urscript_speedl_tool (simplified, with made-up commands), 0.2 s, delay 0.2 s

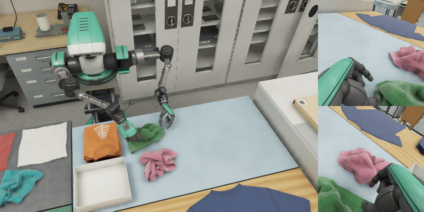R -137 1168 902, 21 97 15, 56 0 -83, 20, tips 15 22 124, 15 72 125, 6 44 74, -10 40 66, -21 40 59. L 25 1243 1052, -34 67 -66, -89 0 45, 20, tips 15 -22 124, 15 -71 125, 6 -44 74, -10 -40 66, -21 -39 59. Base. Camera 2077, 0 71 70, 100 1 0

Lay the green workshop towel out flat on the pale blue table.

right: speedl(in_tool([0.000, 0.000, 0.000, 0.00, 0.00, 0.00]), a=5)
right: rq_move(201)
right: set_thumb([0.000, 0.000, 0.000])
right: set_index([0.000, 0.000, 0.000])
right: set_middle([0.000, 0.000, 0.000])
right: set_ring([0.000, 0.000, 0.000])
right: set_little([0.000, 0.000, 0.000])
left: speedl(in_tool([0.033, -0.019, -0.010, -0.01, -0.47, -0.01]), a=5)
left: rq_move(216)
left: set_thumb([-0.004, 0.002, 0.004])
left: set_index([-0.003, -0.005, 0.004])
left: set_middle([0.000, 0.000, 0.000])
left: set_ring([0.000, -0.005, 0.005])
left: set_little([0.000, 0.000, 0.000])
set_base([0.000, 0.000, 0.00])
